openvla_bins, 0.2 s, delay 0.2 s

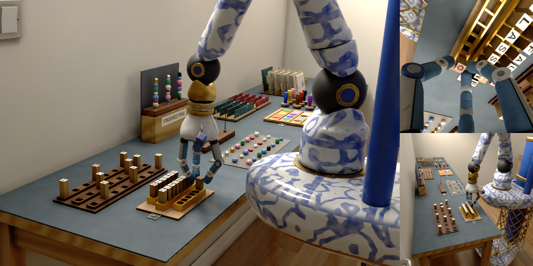R -8 97 1179, -7 95 29, -88 -19 43, 16, tips 0 -28 147, 8 5 146, -9 5 147. Base. Camera 482, 4 -96 -28

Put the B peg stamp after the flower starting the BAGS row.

107 116 143 126 148 135 29 128 128 128 128 128 128 128 128 128 128 128 128
